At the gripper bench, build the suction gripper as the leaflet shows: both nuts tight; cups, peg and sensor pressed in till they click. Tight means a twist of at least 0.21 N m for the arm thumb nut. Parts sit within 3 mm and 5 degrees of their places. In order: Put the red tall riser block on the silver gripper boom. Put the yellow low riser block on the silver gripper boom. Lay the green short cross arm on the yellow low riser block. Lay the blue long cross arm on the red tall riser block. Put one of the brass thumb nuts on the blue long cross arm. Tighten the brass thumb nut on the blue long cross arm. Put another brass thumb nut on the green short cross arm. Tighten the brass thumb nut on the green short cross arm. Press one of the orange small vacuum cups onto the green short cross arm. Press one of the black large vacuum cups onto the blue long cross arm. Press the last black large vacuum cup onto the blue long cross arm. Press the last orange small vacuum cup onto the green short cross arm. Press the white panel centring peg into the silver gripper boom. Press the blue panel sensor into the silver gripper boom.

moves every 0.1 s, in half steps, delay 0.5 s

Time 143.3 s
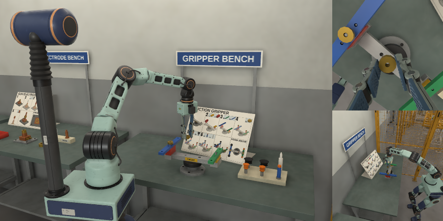C515 R530634626500600500583500556031e454548583

R543506472499486498500
R526502483499484498500
R512502493499450498500
R504500498500414496500
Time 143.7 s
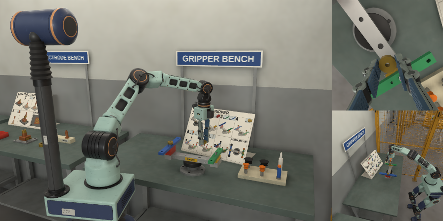C515 R550637613499600500568500574031e469551580

R500498500500396496500e504486488
R498498501500392496500
R499500503499392498500
R500498500499392498500
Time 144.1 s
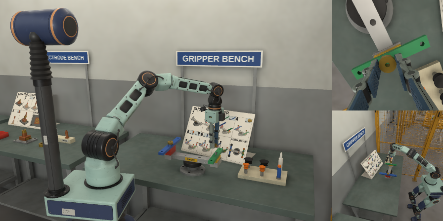C515 R560639606500600500556500583031e478553577

R500498500498392496500
R498498501500392496500
R498498501498392496500e509490485
R500498500498392496500
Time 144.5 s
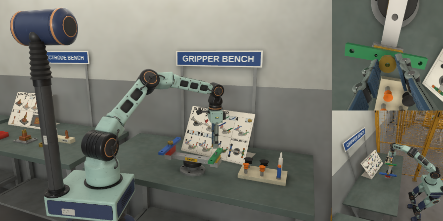C515 R561639605500600500486500599031e479551574

R501500502499392498500
R500498500501392497500
R500498500501394497500
R498498501498394496500e507494486
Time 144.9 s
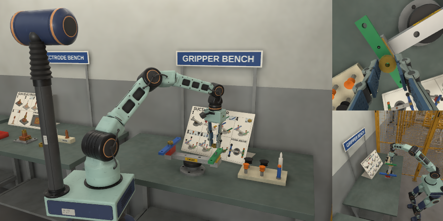C515 R561639606500600500418500557031e482548569

R498500501498390496500
R498500501500390496500
R500498500501392497500
R500498500499402498500
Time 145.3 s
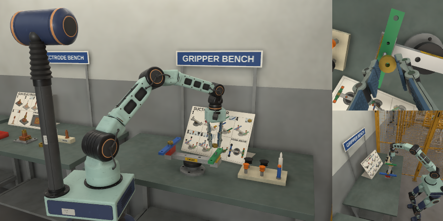C515 R561639606500600500401500488031e485546565

R500506500499438498500
R500512500
R500514500500496500500
R500512500
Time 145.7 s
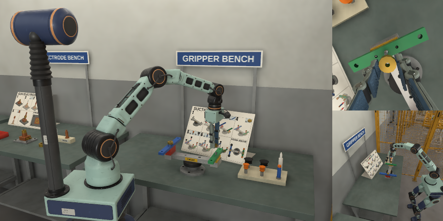C515 R561639606500600500442500419031e487544561

R500506500
hold
R500500500
hold
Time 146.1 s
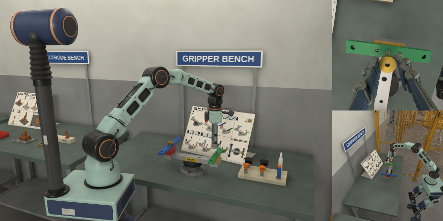C515 R561640605500600500496500400031e490544559

hold
R504504498
R507508497
R509510496
R507510497
R506514498
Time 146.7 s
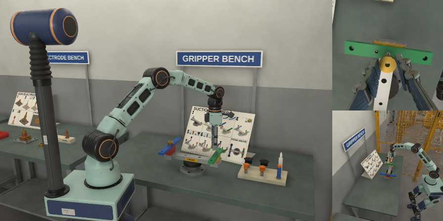C515 R561642606500600500496500400031e490545559

R502516499
R500516500
R500514500
R500510500
